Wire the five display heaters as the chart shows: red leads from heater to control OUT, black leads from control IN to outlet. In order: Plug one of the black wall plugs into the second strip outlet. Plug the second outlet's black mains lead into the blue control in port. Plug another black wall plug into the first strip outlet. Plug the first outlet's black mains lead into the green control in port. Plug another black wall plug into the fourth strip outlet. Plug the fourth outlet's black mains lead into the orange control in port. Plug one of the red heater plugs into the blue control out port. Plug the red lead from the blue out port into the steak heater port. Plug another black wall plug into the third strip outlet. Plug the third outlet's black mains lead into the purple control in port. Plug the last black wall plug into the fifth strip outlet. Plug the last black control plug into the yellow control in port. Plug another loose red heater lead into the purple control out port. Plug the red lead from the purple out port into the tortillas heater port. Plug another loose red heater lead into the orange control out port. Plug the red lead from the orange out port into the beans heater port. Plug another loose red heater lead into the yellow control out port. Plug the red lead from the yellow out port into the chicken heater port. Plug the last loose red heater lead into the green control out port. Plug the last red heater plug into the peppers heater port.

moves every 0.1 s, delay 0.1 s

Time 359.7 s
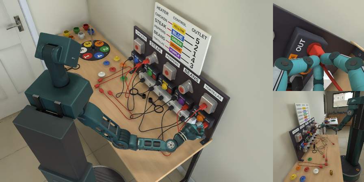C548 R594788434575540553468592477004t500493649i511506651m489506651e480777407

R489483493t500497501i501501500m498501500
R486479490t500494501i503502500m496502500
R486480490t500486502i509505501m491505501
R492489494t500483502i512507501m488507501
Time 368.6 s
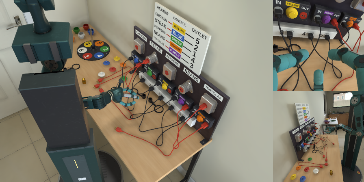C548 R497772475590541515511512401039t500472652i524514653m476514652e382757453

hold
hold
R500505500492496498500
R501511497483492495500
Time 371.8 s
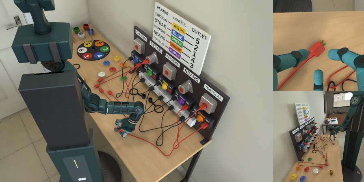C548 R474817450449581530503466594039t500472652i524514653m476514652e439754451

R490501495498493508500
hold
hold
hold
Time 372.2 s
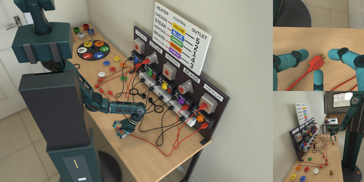C548 R471817448442577525499468595039t500472652i524514653m476514652e440753451

R500506509
R500511517500501499500
R500513521499502499500
R499513519
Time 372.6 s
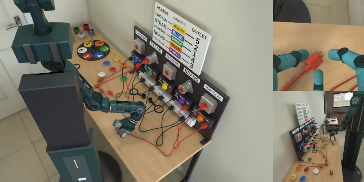C548 R471821454443578526500469595039t500472652i524514653m476514652e441753453

R499517512
R500520504
R501517500
R500511499
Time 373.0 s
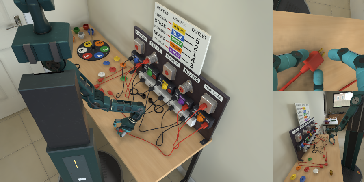C548 R471828457443578526500469595039t500472652i524514653m476514652e444751454

R500505500
Rt500500501i497498500m501499501
Rt500502501i495497500m503498501
Rt500502501
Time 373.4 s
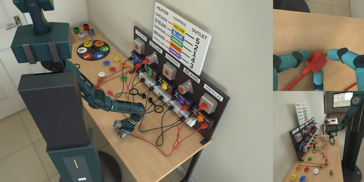C548 R471829457443578526501469595035t500475651i523513653m478513652e445751454

Rt500502501i495497500m504498500
Rt500497501i495497500m499500500
Ri495497500
Ri495497500
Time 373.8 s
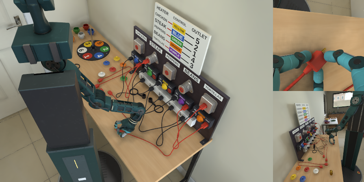C548 R471829457443578526500469595027t500477651i517510653m480512652e445751454

Ri495497499
Rt500500501i496498498m503498499
R499503500t500503500i493496496m507496498
R499502500t500503499
R499498501t500503499m507496497
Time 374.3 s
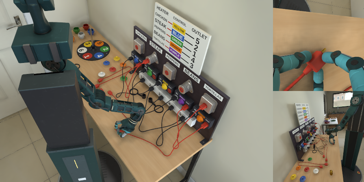C548 R471829457443578526500469595024t500478651i514508652m481511652e445751454

R499493501t500504498i493496496m508495496
R499486500t500505498
R500483500t500504499i495497498m505496498
R499489500m505496498
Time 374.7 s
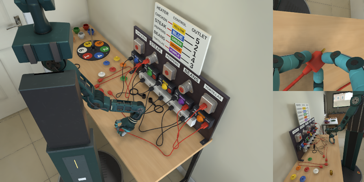C548 R471825457443578526500469595023t500477651i513508652m481511651e442752454

Rm505496498
R500499500m505496497
R501500500500501500500m505495497
Ri496497497m505495497
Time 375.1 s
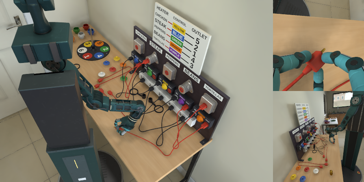C548 R471823457443578526501469595023t500477652i513508652m481511651e441752454

Ri496497497m505495498
Ri496497497m505495498
R501499499501501499500t500506498i494496497m506494497
R508495497505506495500t500510496i489493494m512490494
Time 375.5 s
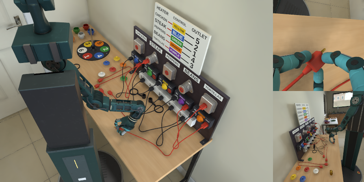C548 R471823457444578526501469595023t500477652i513508652m481511652e441752454

R516492494510513491500t500512494i487491492m514489492
R519491491511520488500i487491492m514489492
R519492491510525487500t500511495i487491492m514489492
R516495493507529489500i487491492m513489492
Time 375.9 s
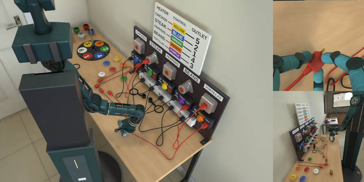C548 R479820455463580547517456588022t500478651i513507652m482511651e439754450

R513498495505531491500i487491492m513489492
R511500496504532493500i487491492m513489492
R510500497504532495500i487491492m513489492
R508500497504532497500i487491492m513489493
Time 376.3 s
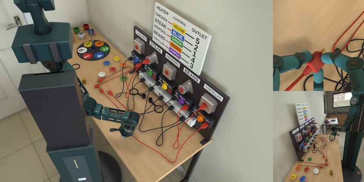C548 R485819453499578562547445569022t500478651i513507652m482511651e431756446

R507500497504532499500i487491492m513489493
R505501496504532501500i488491492m513488493
R503501496504532502500i488491492m513488492
R501501496504532503500i488491492m513488492
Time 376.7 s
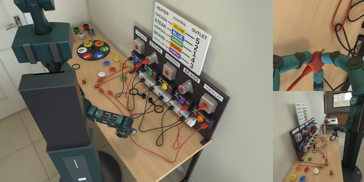C548 R489819452533574558575442532022t500478651i513507652m482511651e422758446

R501501496504532505500i488491492m513488492
R501502496504532507500i488491492m513488492
R500502496504531508500i488491492m513488492
R501501497505531509500i488491492m512488492
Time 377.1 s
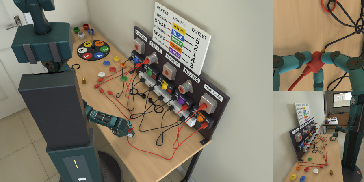C548 R490820449550575543585449491022t500478651i513507652m482511651e415759448

R502502499506531510500i488491493m512488493
R503503500509530509500i488491493m512488493
R503505502511528507500i488491493m512487493
R503505502511523504500t500512495i488491493m512487493
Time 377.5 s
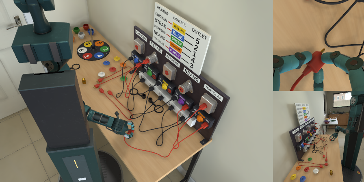C548 R491821449556578528578464448022t500478651i512507652m482511651e413760449

R502506502509518502500i488491493m512487493
R500512501506510500500i489492493m512487493
R500518500i489492493m512487493
R500516500500500500500i489492493m512487493
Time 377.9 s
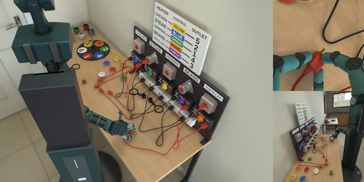C548 R492825450559576526568470433021t500478651i512507652m481511651e411760449

R500510500t500509497i491494495m510491495
Rt500503499i497498499m503497499
Rt500499500i501500500m499500500
R499500500500500497500t500500499
